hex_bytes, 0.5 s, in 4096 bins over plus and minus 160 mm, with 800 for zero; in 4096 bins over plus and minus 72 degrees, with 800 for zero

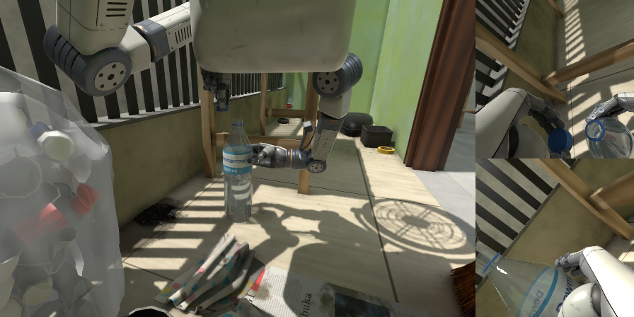R 10 218 655, -90 0 -43, -43 0 90, 96, tips 15 -12 123, 21 106 124, 4 106 125, -13 107 122, -28 104 102. L -42 69 644, 0 100 -1, 2 -1 -100, 25, tips 15 -25 124, 24 -65 126, 6 -66 126, -10 -42 56, -22 -42 51. Camera 427, 0 33 94, 100 1 0

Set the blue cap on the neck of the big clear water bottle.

8017FB89F8008008000008008008008008008008008008008008008008008008009A27C784A7FD7F78ACE4C7F383A8167FF7E68068027F18037F57F1801800800800
